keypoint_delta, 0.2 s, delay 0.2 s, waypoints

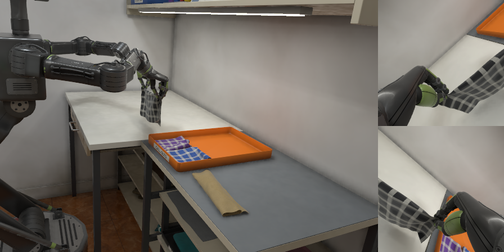R -110 337 1485, 14 99 5, 87 -15 47, 0, tips 16 35 125, 23 50 126, 8 48 126, -10 43 56, -22 42 51. L -206 337 1698, 12 99 6, -93 14 -33, 0, tips 15 -39 125, 25 -47 125, 6 -49 127, -10 -43 56, -22 -42 51. Base. Camera 1318, 2 30 95, 100 -7 0

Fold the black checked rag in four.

R499501499499500500506498504t501522492i497489496m497489494r500500500l501500501 L499501499502500502502499502t503476490i495509496m498512493r500500500l501501501 B500500500
